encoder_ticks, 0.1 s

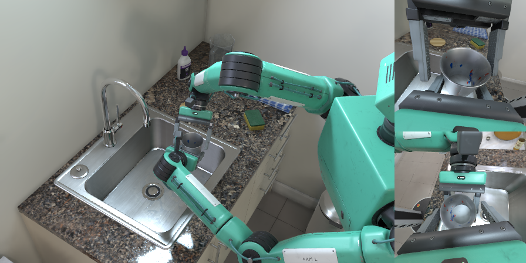R joints 120 -14 134 115 -91 -84 18, 516 -318 174, 21 60 -77, 95 -32 0, 100. L joints 51 -18 -50 55 86 -79 109, 508 -324 125, -48 -73 -49, -83 55 0, 66. Torso joints 753. Camera 672 631 1207, -13 -69 -71, -99 13 5
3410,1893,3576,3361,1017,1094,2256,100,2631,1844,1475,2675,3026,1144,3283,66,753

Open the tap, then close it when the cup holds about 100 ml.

3426,1902,3553,3362,990,1078,2258,100,2631,1844,1475,2675,3026,1144,3283,56,753
